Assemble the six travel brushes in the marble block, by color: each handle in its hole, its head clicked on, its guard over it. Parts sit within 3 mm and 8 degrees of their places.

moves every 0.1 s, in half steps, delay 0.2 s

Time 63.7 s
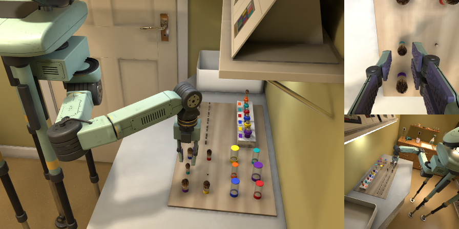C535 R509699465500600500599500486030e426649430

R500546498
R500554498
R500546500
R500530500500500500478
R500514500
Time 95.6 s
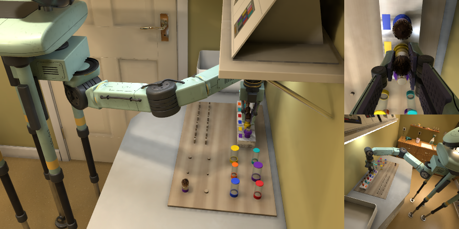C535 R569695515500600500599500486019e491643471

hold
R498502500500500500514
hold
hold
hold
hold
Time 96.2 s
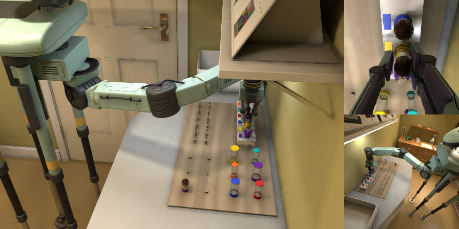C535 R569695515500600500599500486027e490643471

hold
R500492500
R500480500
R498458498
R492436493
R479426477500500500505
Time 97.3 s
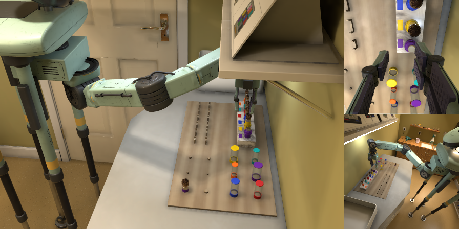C535 R563677508500600500599500486038e483633465

R423504413
R425528414
R423542413
R423548413
R421548413
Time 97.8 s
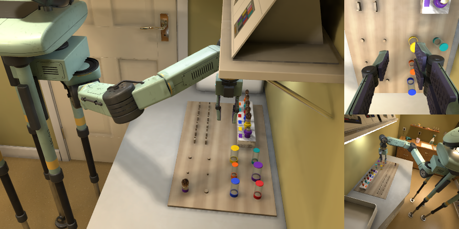C535 R541672484501600500599499486038e461632447

R423548415
R423548413
R423548413
R429546422
R438550432
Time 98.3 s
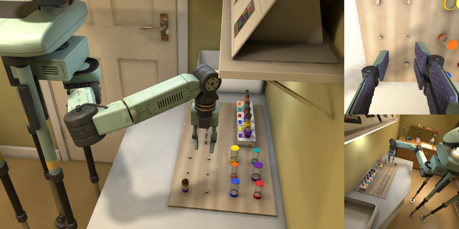C535 R520685461501600500599500486038e436641433

R455546451
R476536471
R489522489498500500500
hold
R500502500
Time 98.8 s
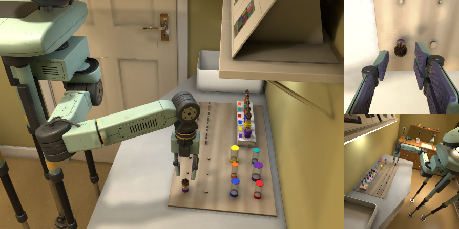C535 R506696446500600500599500486038e418649430

hold
hold
R500508500
R500520500
R500534500
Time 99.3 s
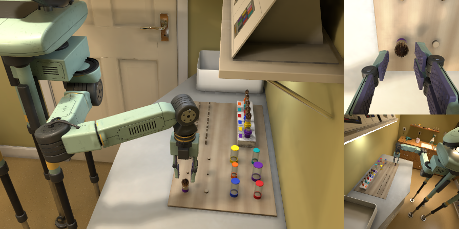C535 R506698445500600500599500486038e418649429

R500544500
R500546500
R500542500
R500530500
R500520500502500500475
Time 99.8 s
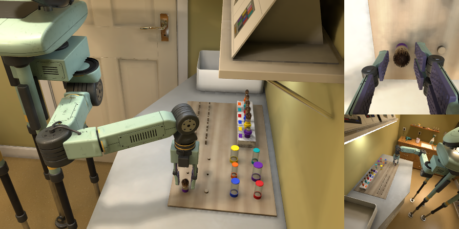C535 R506706445500600500599500486038e418653429

hold
hold
hold
hold
hold
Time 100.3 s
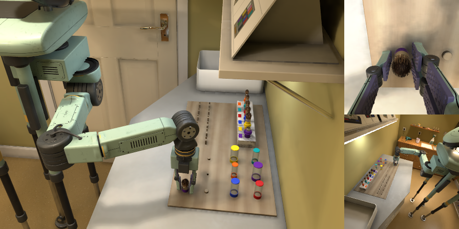C535 R506711445500600500599500486026e417656429

hold
hold
R500498500
R500486500
R500470500
R504446502
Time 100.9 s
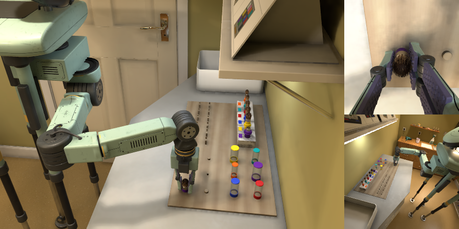C535 R506711445500600500599500486021e417656429

R511426509
R526422524
R545428541
R564452560
R579470575
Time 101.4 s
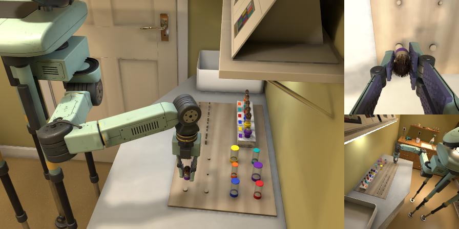C535 R509696448500600501599500486021e421648430

R585490581498502500500
R589496583
R591500587
R589502587
R587500585
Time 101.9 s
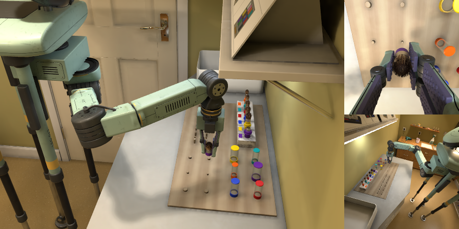C535 R527689464499600500599501485021e446641436

R589500585
R589500583
R589502583
R579506573
R564508560
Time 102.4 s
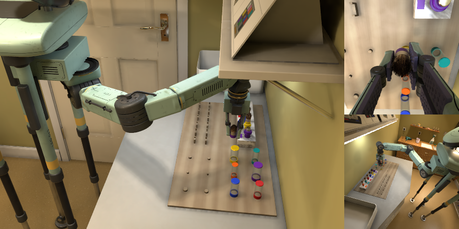C535 R550689487499600500599501485021e473640452

R542510539
R523508521
R510506505
hold
hold
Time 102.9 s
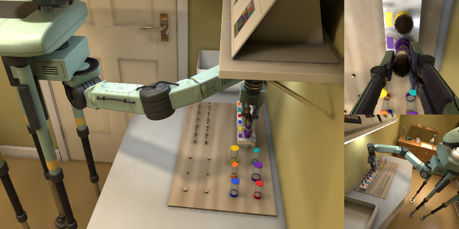C535 R567690504499600500599500485021e487642466

hold
hold
R500504500
R498506500
R498508500
R500510498502500500500
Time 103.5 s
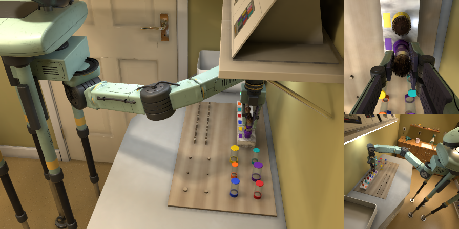C535 R568691504500600500599500485021e487642466

R500510498
R500512500
R500512500
R500514500
R500516500
